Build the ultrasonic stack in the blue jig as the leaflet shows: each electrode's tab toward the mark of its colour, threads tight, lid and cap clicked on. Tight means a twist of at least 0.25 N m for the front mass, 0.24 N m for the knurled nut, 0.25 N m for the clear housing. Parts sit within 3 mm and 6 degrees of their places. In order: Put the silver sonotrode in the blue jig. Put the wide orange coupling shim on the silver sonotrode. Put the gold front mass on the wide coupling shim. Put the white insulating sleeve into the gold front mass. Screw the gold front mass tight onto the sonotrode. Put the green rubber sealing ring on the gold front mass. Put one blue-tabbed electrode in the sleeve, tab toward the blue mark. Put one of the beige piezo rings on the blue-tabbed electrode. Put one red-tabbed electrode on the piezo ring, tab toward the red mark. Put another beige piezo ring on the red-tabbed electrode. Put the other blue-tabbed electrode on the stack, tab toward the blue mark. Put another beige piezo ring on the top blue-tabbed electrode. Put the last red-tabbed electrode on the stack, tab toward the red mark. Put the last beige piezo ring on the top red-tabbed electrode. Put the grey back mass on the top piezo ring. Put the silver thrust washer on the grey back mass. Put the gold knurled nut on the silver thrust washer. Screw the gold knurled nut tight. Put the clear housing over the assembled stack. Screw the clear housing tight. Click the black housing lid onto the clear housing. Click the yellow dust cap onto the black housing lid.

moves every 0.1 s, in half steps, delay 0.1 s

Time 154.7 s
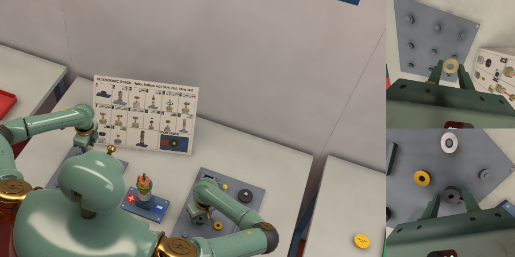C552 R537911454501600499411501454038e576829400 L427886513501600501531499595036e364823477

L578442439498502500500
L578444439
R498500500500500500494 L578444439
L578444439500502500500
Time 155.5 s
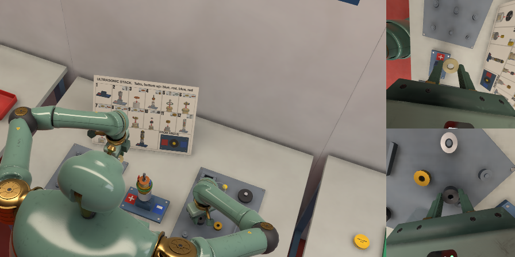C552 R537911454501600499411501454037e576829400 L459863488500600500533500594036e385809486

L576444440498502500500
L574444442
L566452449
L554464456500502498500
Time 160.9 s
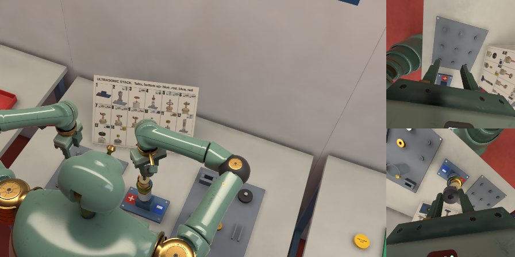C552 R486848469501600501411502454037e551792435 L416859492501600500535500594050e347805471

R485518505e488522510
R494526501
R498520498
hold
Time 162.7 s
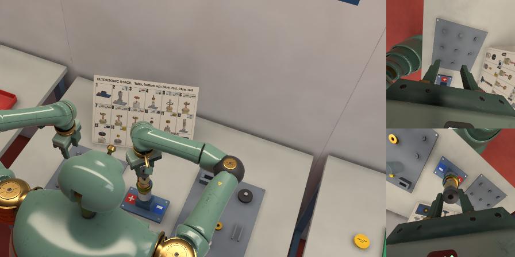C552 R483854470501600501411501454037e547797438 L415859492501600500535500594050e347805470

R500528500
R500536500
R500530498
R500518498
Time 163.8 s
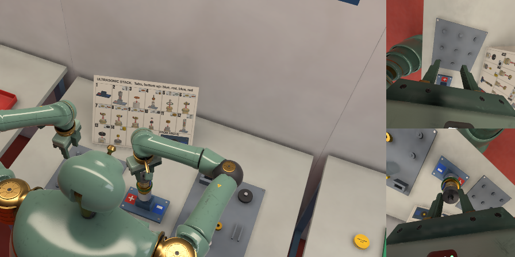C552 R483863470501600501411501454037e547802438 L415859492501600500535500594050e346805470

hold
hold
R500492498
R500482498
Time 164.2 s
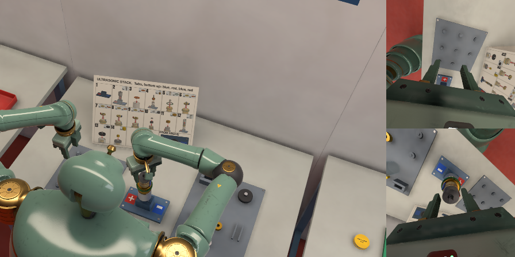C552 R483863470501600501411501454051e547803438 L415859492501600500535500594050e347805470

R500466498
R503450497
R513458488500500500494
R529482480
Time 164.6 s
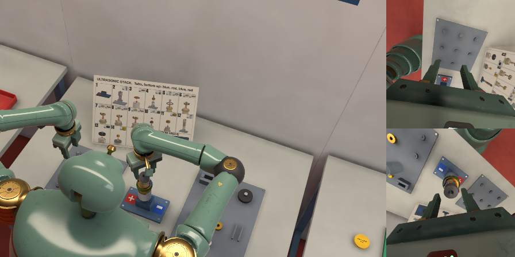C552 R484855470501600501411501454049e548798437 L415859492501600500535500594050e347805470

R547512469
R564538458e562534458
R574552450e571546446
R581558446
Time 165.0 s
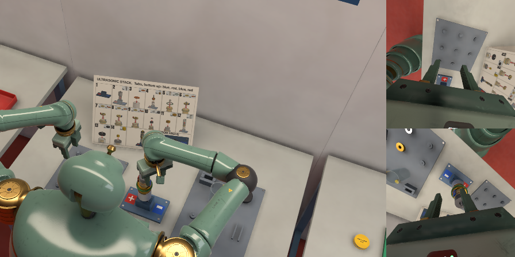C552 R494859463501600501411501454045e557799432 L415859492501600500535500594050e346805470

R581558446
R581560446498500500500
R581560446
R581558446
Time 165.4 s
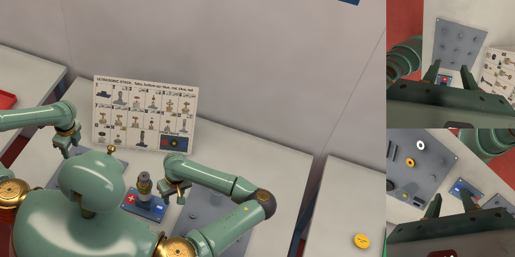C552 R511872452500600501411501454045e571808417 L415859492501600500535500594050e346805470

R583558446
R581558446
R581560446
R581558448
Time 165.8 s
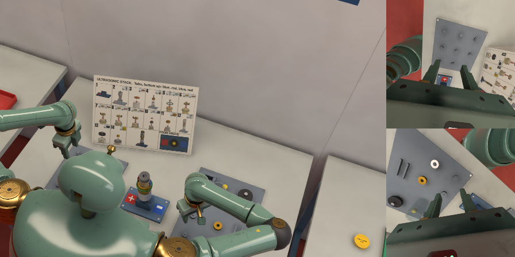C552 R529884441501600500411501454045e582815397 L415859492501600500535500594050e346805470

R571556454
R557552463
R536544475
R517534489
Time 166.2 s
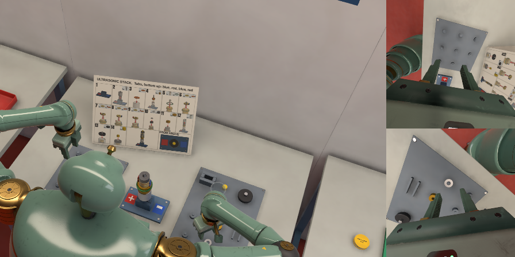C552 R542896432501600500411501454045e586817380 L415859492501600500535500594050e346805470

R503524497
hold
hold
hold
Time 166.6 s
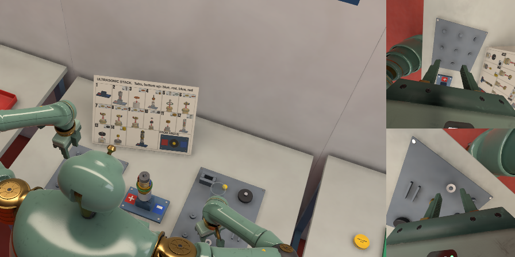C552 R544900431501600500411501454045e585819378 L415859492501600500535500594050e346805470

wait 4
R500510500
R500522500
R500536500
R500542500
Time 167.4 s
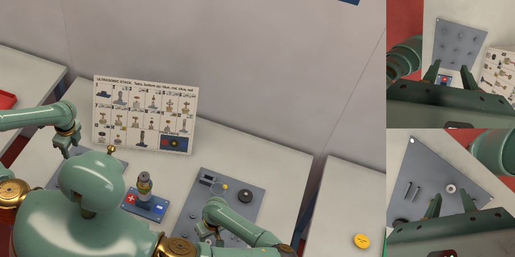C552 R543902431501600500411501454045e585820379 L415859492501600500535500594050e346805470

R498536500
R500524500
R500512500
hold
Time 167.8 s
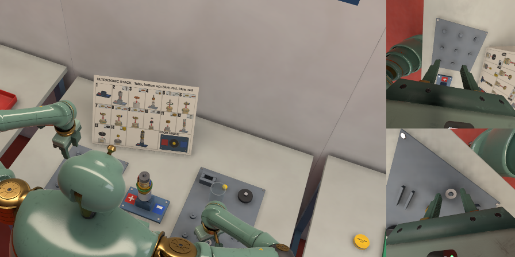C552 R544910431501600500411501454045e584823380 L415859492501600500535500594050e346805470

hold
R500498498500500500478
hold
hold
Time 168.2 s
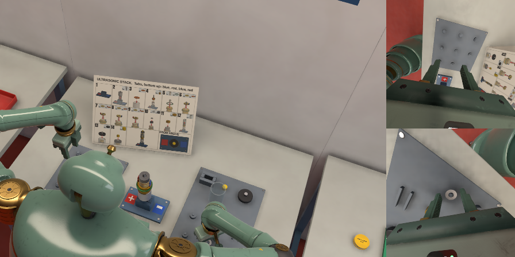C552 R544910431501600500411501454034e584824380 L415859492501600500535500594050e346805470

hold
hold
R500500500500500500496
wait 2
R500486500
R498470502
R491446504
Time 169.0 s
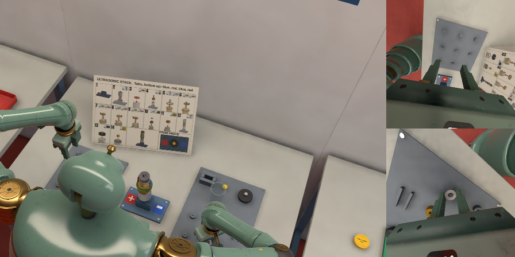C552 R544909431501600500411501454026e584823380 L415859492501600500535500594050e346805470

R481430510
R460424526
R436426542
R422430549498500502500
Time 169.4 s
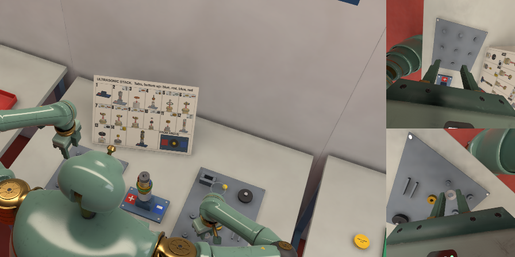C552 R539896434501600500411501454026e585819382 L415859492501600500535500594050e347805470

R419432552
R419430552
R419430552
R418430550
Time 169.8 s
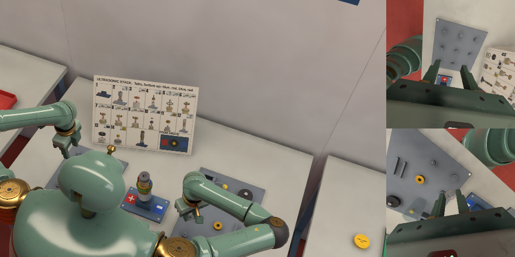C552 R523882445500600500411500454026e580816401 L415859492501600500535500594050e347805470

R420432550500500502500
R419432552
R419432552
R419430552502498502500
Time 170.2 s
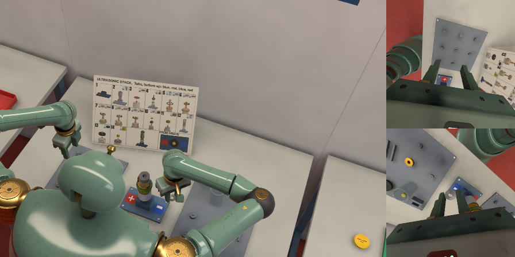C552 R506867456500600499411499454026e569807420 L415859492501600500535500594050e347805470

R420432550
R429438544
R441452537500500502500
R457478528
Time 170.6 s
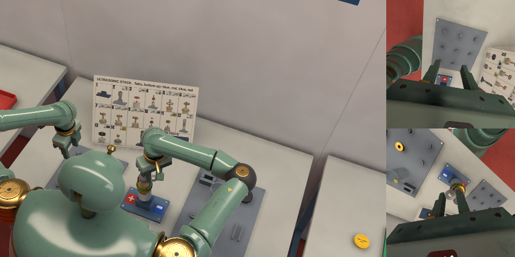C552 R490853466499600499411499453026e554797433 L415859492501600500535500594050e347805470

R472506518
R486522507
R496526501
R500518498
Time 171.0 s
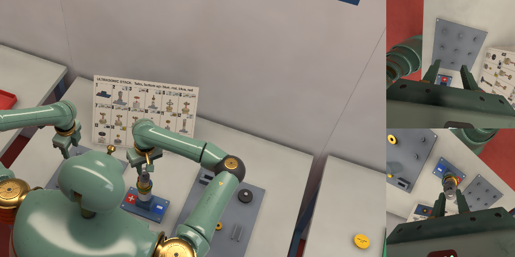C552 R483853470498600499411498454026e548796437 L415859492501600500535500594050e347805470

hold
hold
hold
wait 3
R500500500502500502500
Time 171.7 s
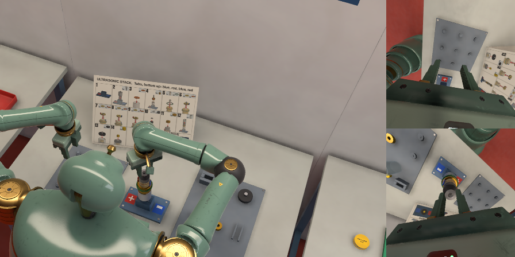C552 R483855470498600499411498453026e548798437 L415859492501600500535500594050e346805470

R500502502
R502508500
R500510500
R500512500
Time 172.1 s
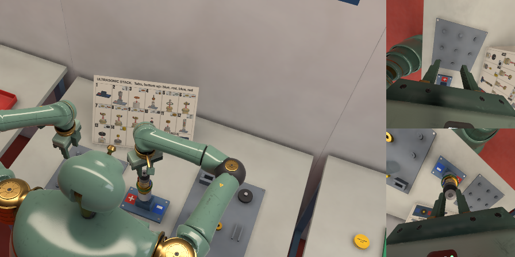C552 R483856470497600500412497453026e549799437 L415859492501600500535500594050e346805470

R500514500
R500514498
R500512498
hold
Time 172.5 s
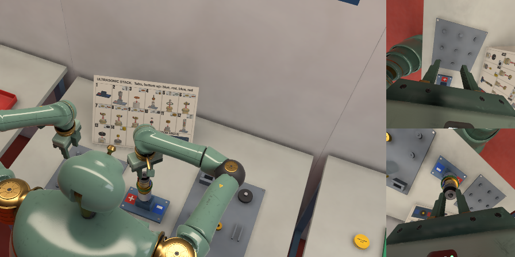C552 R483859470497600500412498453025e549801437 L415859492501600500535500594050e346805470

hold
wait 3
R500500500500500500515
R500500500500500500514
hold
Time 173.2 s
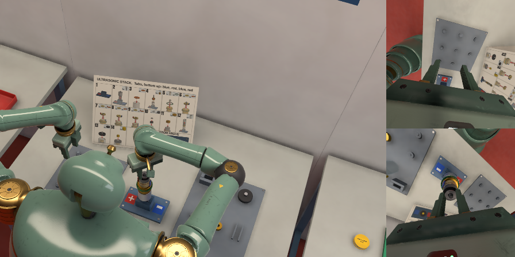C552 R483860470497600500412498453032e549801437 L415859492501600500535500594050e346805470

hold
R500492498
R500482498
R505470497500498500510
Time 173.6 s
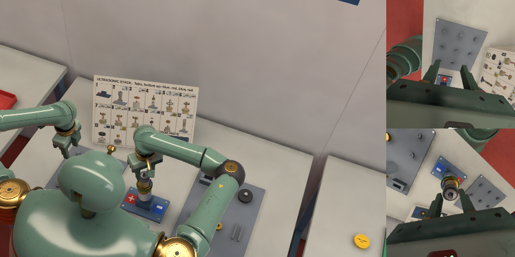C552 R483859470497600500412498453039e549801437 L415859492501600500535500594050e346805470

R511462496500492500500
R528472492500480500500e524496485
R546500483500464500500
R566530477502450500500
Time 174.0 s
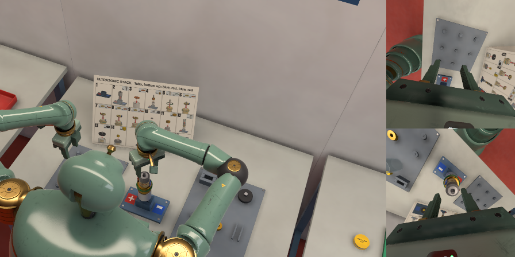C552 R486853470497600500415498448049e551798435 L415859492501600500535500594050e347805470

R581548474502438498500
R590554470502430498500
R593556469502426498500
R595558469502426498500
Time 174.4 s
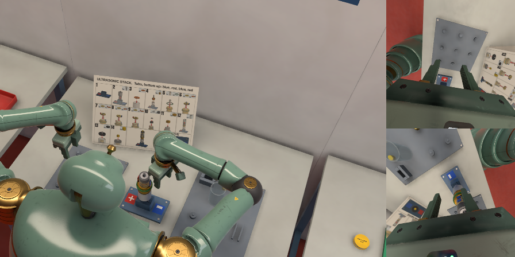C552 R502861465498600500444499417049e564808425 L415859492501600500535500594050e346805470

R594558471502426498500
R594558471502428498500
R593558469503428497500e536548416
R593558469501426496500
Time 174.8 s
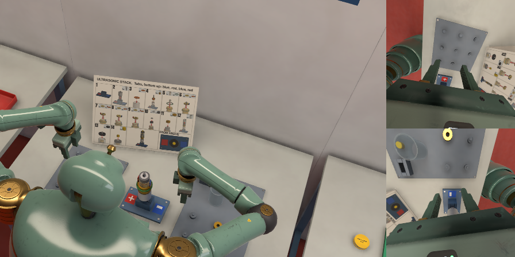C552 R521874459498600500494500400049e575820408 L415859492501600500535500594050e346805470

R594558471500426498500
R594556471502428498500
R590556470502428498500
R575558475500440498500
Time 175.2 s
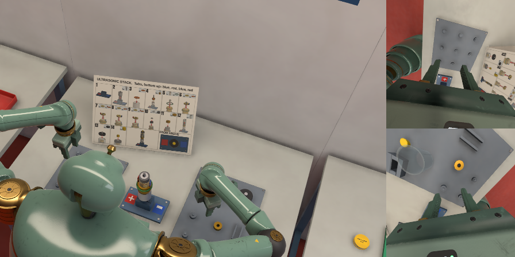C552 R541886452500600500545500410049e580827392 L415859492501600500535500594050e346805470

R552564485500458498500
R528558492502478498500
R509544496502490498500
R500526498
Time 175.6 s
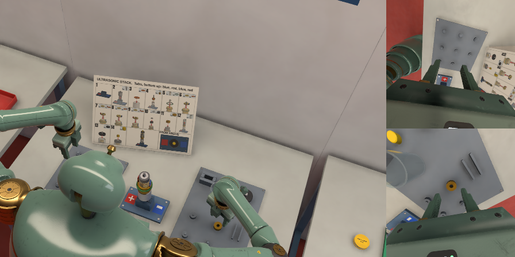C552 R553899449501600499571499429049e581830383 L415859492501600500535500594050e346805470

hold
hold
hold
hold
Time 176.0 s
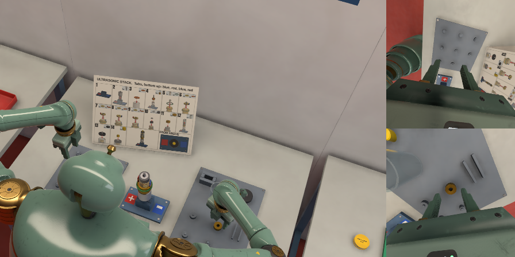C552 R553902448501600500572499430049e580832383 L415859492501600500535500594050e346805470

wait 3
R500510500
R500522498
R498534498
R500540498
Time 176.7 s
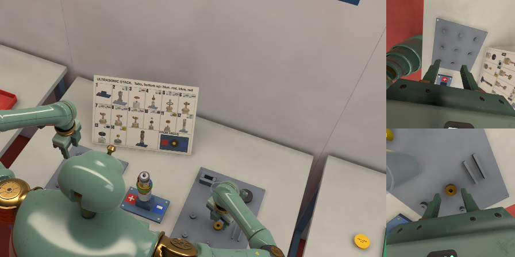C552 R553905448501600500572499430049e580833383 L415859492501600500535500594050e347805470

R500536500
R500522500
R498510498
hold
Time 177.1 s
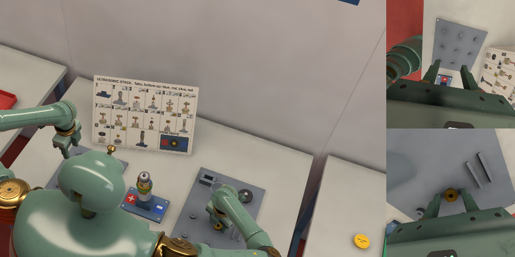C552 R553912448501600500572499430049e578836384 L415859492501600500535500594050e346805470

R500500500
hold
R500498500500500500477
hold
hold
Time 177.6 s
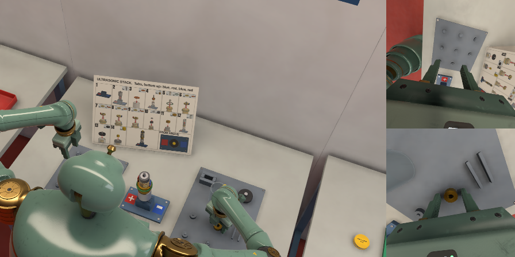C552 R553912448501600500572499430036e578836384 L415859492501600500535500594050e346805470

hold
hold
R500500500500500500494
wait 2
R500488500
R498474500
R487454503500490500500
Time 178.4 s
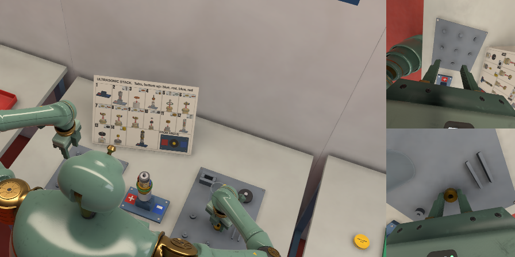C552 R553911448501600500572499430031e578836384 L415859492501600500535500594050e346805470

R470438508500478500500
R450430516500460500500
R430430522500446502500
R419432524498438500500
